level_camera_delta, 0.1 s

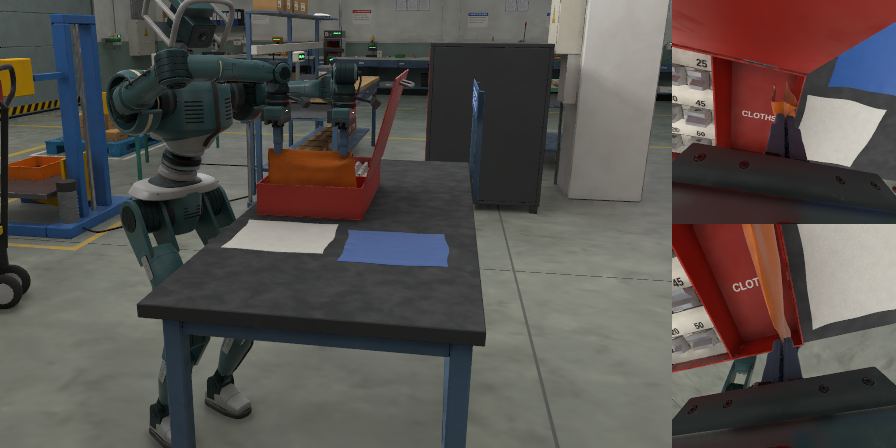R -159 312 1812, 0 100 0, -18 0 -98, 2. L 24 312 1779, 0 100 0, -19 0 -98, 2. Base. Camera 503, 0 28 96, 100 -1 0

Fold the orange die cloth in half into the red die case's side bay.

R501517500500500500498 L500518500500500500498 B500500500
